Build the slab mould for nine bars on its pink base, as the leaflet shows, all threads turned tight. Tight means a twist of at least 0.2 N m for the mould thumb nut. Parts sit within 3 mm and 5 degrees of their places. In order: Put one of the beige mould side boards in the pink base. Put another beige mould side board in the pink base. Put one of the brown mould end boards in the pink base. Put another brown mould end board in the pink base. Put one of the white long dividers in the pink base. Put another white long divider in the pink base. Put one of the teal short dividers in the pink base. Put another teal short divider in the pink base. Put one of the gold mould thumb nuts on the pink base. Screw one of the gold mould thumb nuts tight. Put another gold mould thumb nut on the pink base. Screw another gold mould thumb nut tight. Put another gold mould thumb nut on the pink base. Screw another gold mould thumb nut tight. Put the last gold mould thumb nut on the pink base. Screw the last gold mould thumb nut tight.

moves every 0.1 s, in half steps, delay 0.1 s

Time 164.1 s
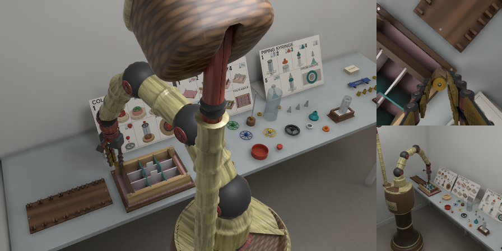C544 R422806507500600500401500515030e468656458

R502496501500372500500
R502498500500372500500
R502496500500372500500
R502496500500370500500
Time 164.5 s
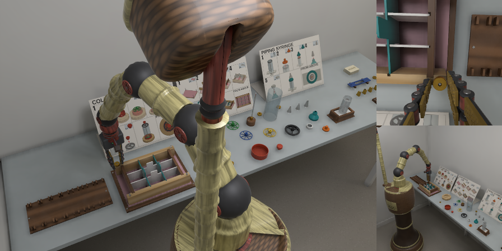C544 R422806508500600499426500433030e468656458

R502496500500370500500
R502496500500370502500
R502496500500370502500
R502496500500372500500
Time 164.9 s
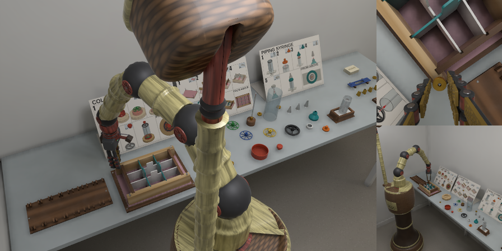C544 R422806508500600499496499400030e468656458

R501498498500372500500
R500498498500370500500
R501498498500370502500
R502496500500370502500
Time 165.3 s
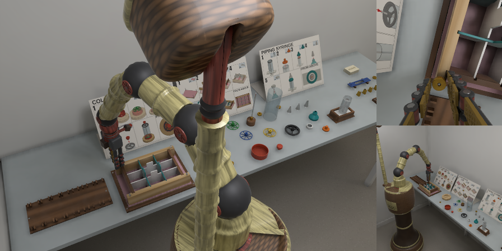C544 R422806508501600499575499434030e468656458

R504496499500372502500
R502496500502372500500
R501496498502378500500
R501496498500420500500
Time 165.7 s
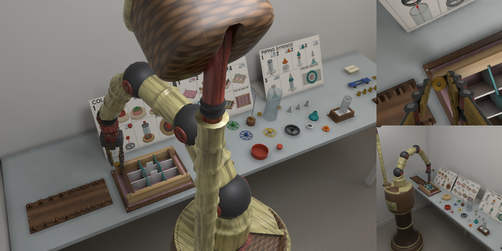C544 R422806508500600499598500518030e468656458

R501496498500466500500
hold
hold
hold
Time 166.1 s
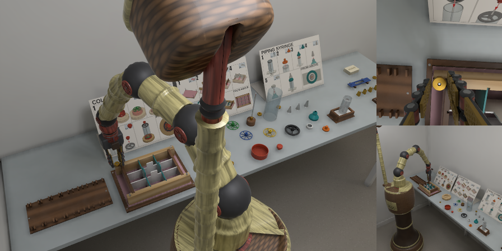C544 R421806508501600500586499552030e468656458

R502496500500502500482
hold
hold
hold
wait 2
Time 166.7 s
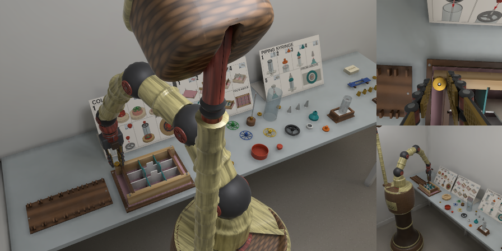C544 R421806508501600500586499551026e468656458

hold
hold
hold
hold
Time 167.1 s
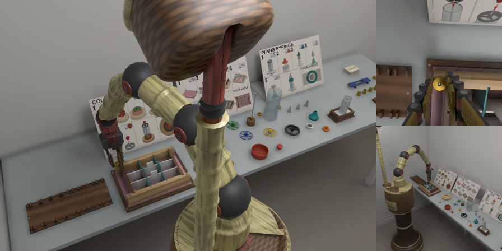C544 R421806508501600500586499551023e468656458

R504498499500526500500
R504498499500574502500
R504498499500612500500
R504498499498628500500
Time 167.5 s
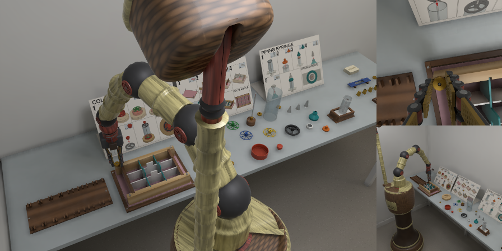C544 R421806508500600500598500521022e468656458

R504498499498630500500
R504498499500630500500
R504498499500628500500
R504498499500630500500
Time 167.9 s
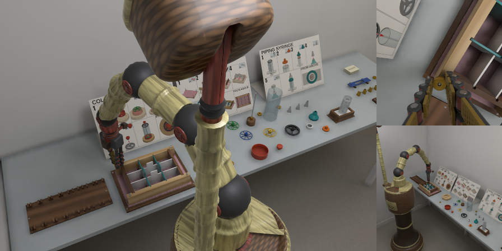C544 R421806508500600500570500429022e468656458

R504498499500630500500
R504498499500630500500
R504498499500628500500
R504498499500628500500
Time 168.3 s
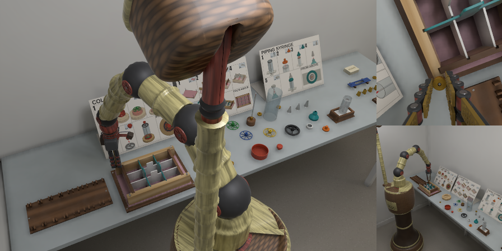C544 R421806508500600500499500400022e468656458

R504498499500630500500
R504498499500630500500
R504498499500630500500
R504498499500630500500
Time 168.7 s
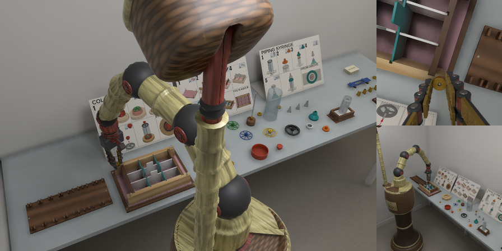C544 R422806508500600500421500438022e468656458

R504498499500630500500
R504498499500628500500
R504498499500628500500
R504498499500630500500
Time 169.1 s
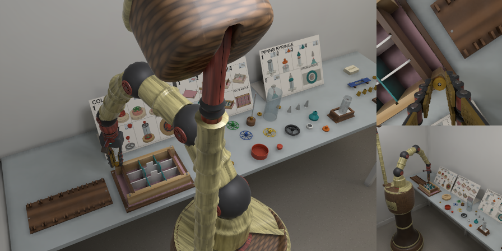C544 R422806508500600500403501523022e468656458

R504498499500630500500
R504498499500630500500
R504498499500630500500
R502498500500630500500
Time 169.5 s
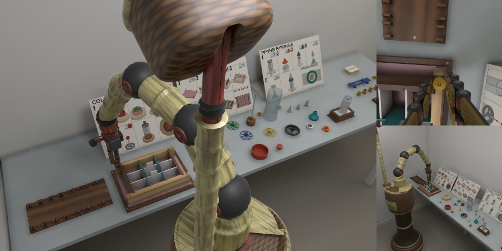C544 R421806507501600500458500591022e468656458

R502498500500630500500
R504498499500628500500
R504498499500602500500
R504498499500556500500
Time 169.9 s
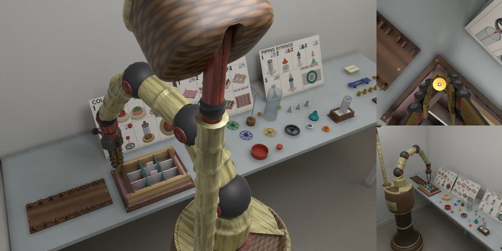C544 R421806508501600500543500590022e468656458

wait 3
R504498499500498500510
R504498499500498500507
hold
hold
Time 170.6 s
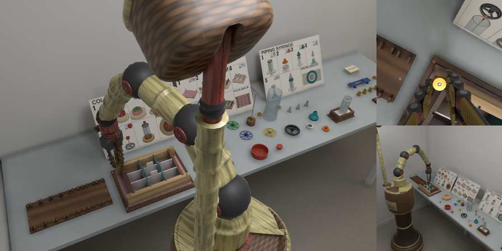C544 R421806508500600500556500583022e468656458

hold
hold
R500496500500472502500
R500496500500426502500
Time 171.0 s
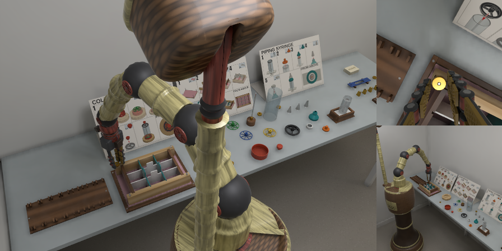C544 R422807508501600500555500584030e468656458

R502496500500388500500
R504496499500374500500
R504496499500372500500
R504496499500372500500
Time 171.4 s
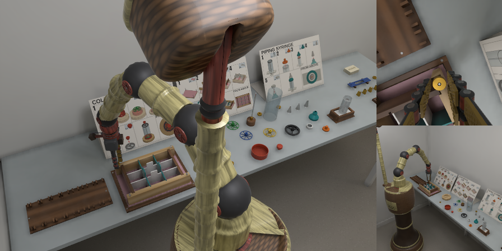C544 R422807508500600499483501599030e468656458

R502496500500370500500
R502496500500370500500
R502496500500372502500
R502496500500372502500
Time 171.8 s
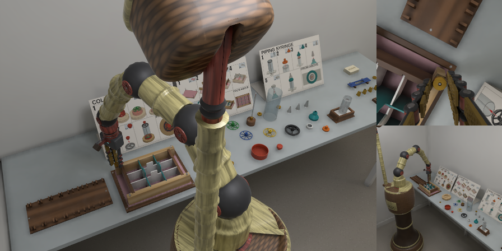C544 R422807508501600500412501548030e468656458

R502496500500372500500
R502496500500372500500
R502498500500372500500
R502498500500370500500
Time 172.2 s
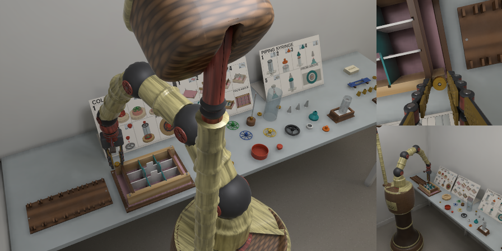C544 R422806508500600499407500462030e468656458

R502498500500370500500
R502496500500372502500
R502496500500372502500
R502496500502372500500
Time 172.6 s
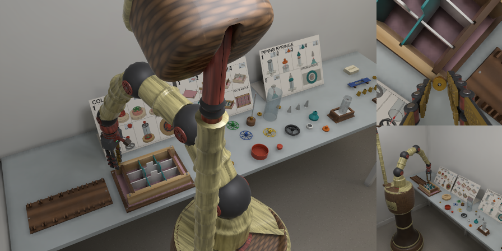C544 R422807508500600499472499404030e468656458

R502496500502398500500
R501496498500446500500
R501496498500484500500
hold
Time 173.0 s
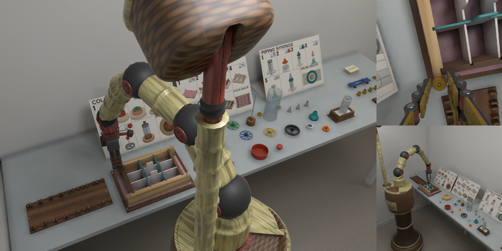C544 R422807508500600499528499404030e468656458

hold
R502498500500500500482
hold
hold
hold
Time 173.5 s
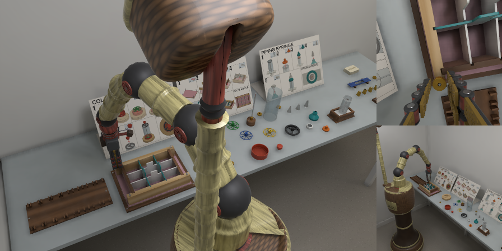C544 R421807508501600500529499404030e468657458

R504496499
hold
hold
hold
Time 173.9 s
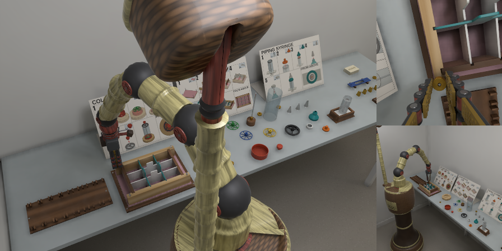C544 R421807508501600500529499404023e468657458

hold
hold
R504496499500508500500
R504496499500550500500
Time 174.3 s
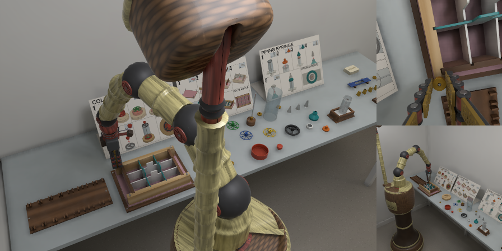C544 R422807508501600500527500404023e468656458

R504496499500596500500
R504496499500622500500
R504496499500628500500
R504496499500630500500
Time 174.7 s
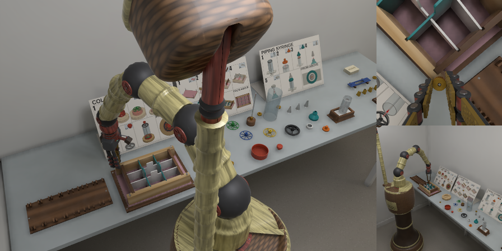C544 R422807508501600500465500406023e468656458

R504496499500630500500
R504496499500628500500
R504496499500628500500
R504496499500628500500
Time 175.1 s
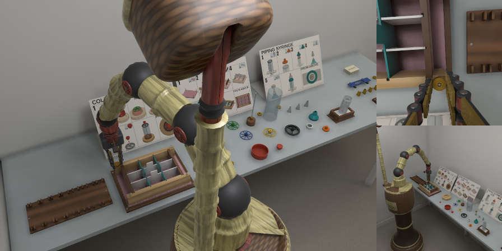C544 R422807508500600500402500480023e468656458

R504496499500628500500
R504496499500630500500
R504496499500630500500
R504496499500630500500
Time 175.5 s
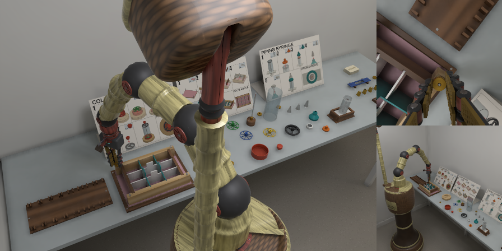C544 R421807508500600500416500554023e468656458

R504496499500632500500
R504496499500632500500
R503496497500632500500
R503496497500632500500
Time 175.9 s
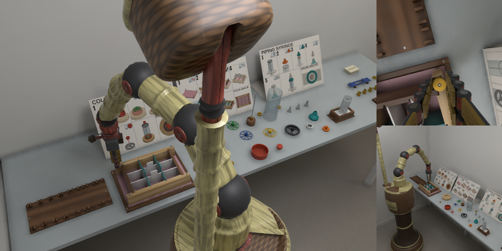C544 R421807508501600500489501599023e468656458

R503496497500622500500
R503496497498582500500
R503496497500536500500
hold
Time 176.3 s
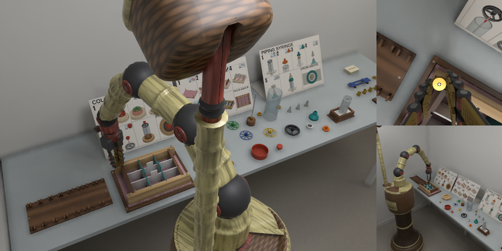C544 R422807508500600500555500584023e468656458

hold
R501496498500500500512
hold
hold
hold
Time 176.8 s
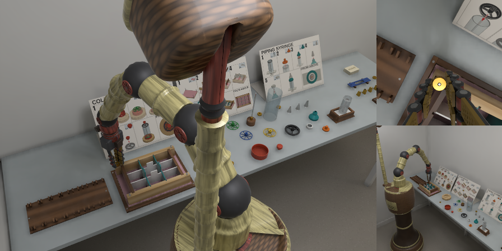C544 R422807508500600500556500583023e468656458

hold
hold
hold
hold
R504472499
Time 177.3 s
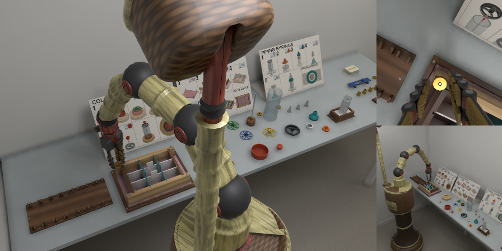C544 R421807508500600500556500583035e468656458

R513450501500498500500
R546442506500488500500
R588460508500476500500
R616478514500462500500
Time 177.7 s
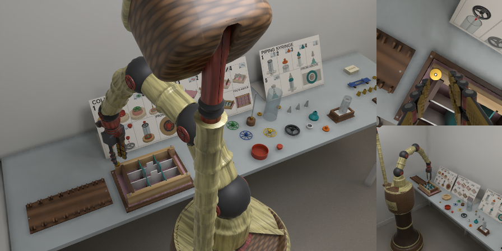C544 R427799508500600500551500586035e472650457

R625490518500452500500
R629498517500446498500
R627498517500444498500
R627498515500444498500
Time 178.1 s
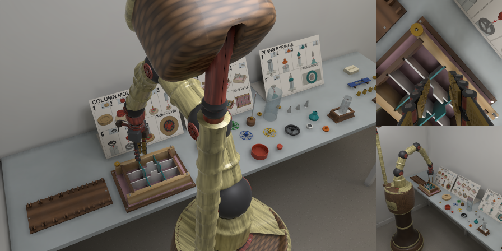C544 R452797511499600500520500598035e485644459

R627498515500444498500
R627498515500442498500
R627498515501442498500
R627498515501444498500
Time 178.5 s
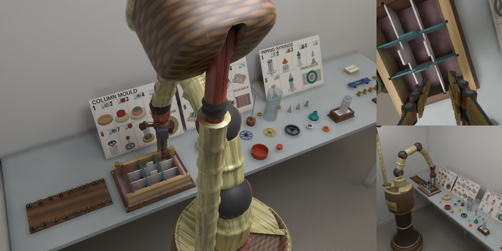C544 R480797515499600499476501597035e502640463

R626496513501444498500
R626498513501444498500
R624498514501444498500
R626498513500444498500
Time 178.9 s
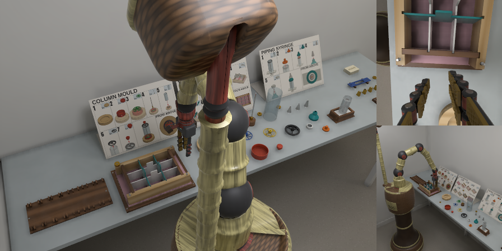C544 R502797518499600500445500584035e513638464

R627498515500442498500
R627498515500442498500
R624498514501444498500
R624500514501444498500
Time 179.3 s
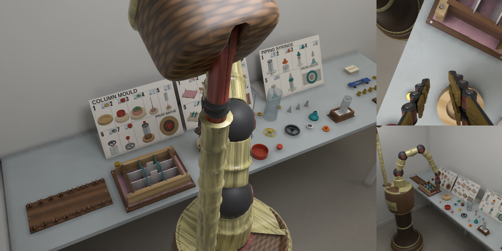C544 R528798521499600499417499556035e528639467

R623508514501446498500
R606538512501454498500
R582568509501466498500
R546580504500480498500
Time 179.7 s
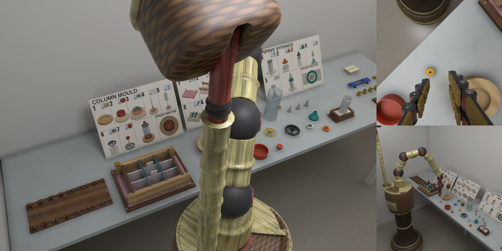C544 R550803524498600499403499524035e542642469

R517568502
R500538500
R497512497
hold
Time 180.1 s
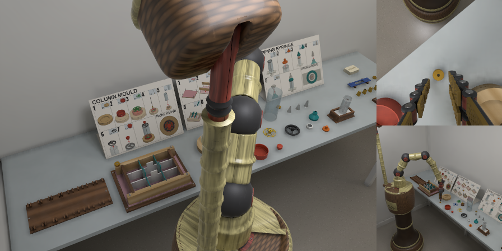C544 R554815525499600499402499519034e546653476

R501496496
hold
hold
hold
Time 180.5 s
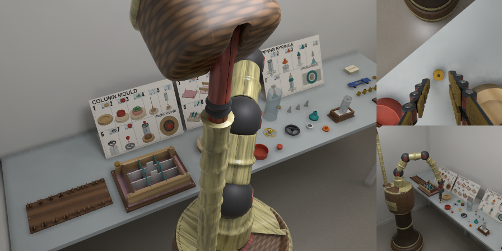C544 R554815524499600499402499519035e546653476

R498498499
hold
hold
hold
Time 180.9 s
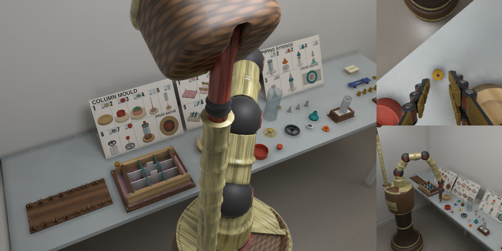C544 R554815525499600499402499519035e546653476

R503518493
R504540491500498500500
R502552489
R501542496
R499524496502500500500
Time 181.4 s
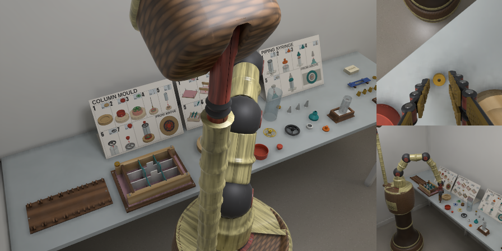C544 R555822524499600499402499518035e546658479

hold
hold
R501496496
hold
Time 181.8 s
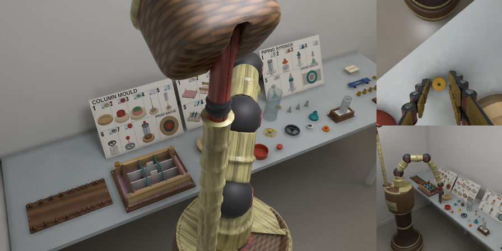C544 R554825524499600499402500518035e547661480

hold
R500498500500500500465
R500496498
hold
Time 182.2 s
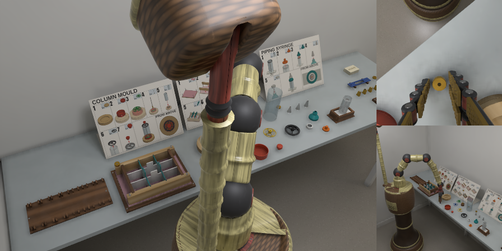C544 R554825524499600499402500518035e547661480

hold
hold
hold
hold
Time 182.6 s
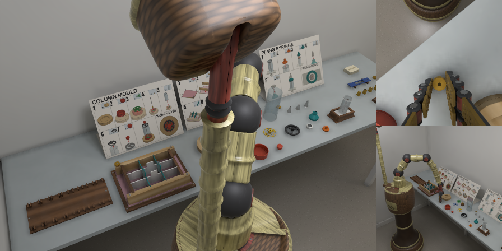C544 R554825524499600499402500518023e547661480

hold
hold
hold
R501494498
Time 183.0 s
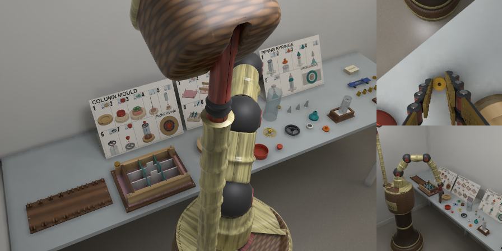C544 R554825524499600499402500518022e547661480

R501474498
R500446498
R497412497500494500500
R489392490500486500500
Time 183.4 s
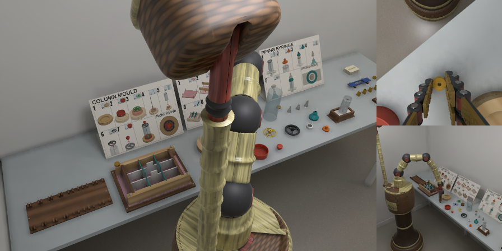C544 R555821524500600500402500518022e546657478

R474394484500466500500
R455414476498446499500
R441444469498432499500
R435468468498428500500
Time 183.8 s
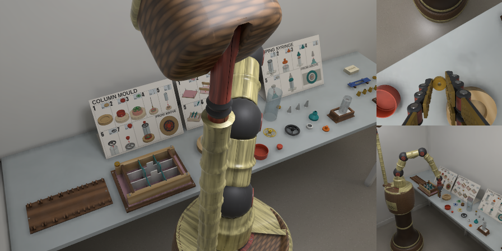C544 R550801521500600500400500496022e542642469

R434486464498428500500
R434494462498428500500
R433496460500428500500
R431496461500428500500
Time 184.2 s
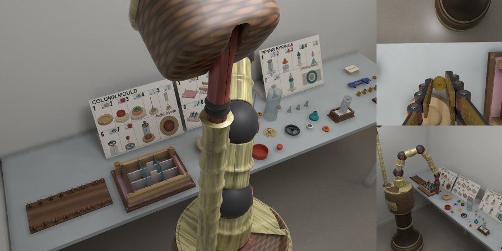C544 R537798515501600499414500449022e534637464

R432496463500428500500
R432496463499428502500
R432496463499428502500
R432496463499430502500
